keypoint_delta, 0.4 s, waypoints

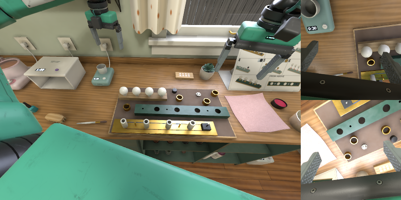R 271 217 281, 0 100 0, -95 0 32, 110. L -188 249 518, 0 100 0, 95 0 -32, 110. Base. Camera 1367, 0 79 61, 100 0 0

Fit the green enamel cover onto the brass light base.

R499500501499501499500501499 L499501501499499499500500499 B467600501
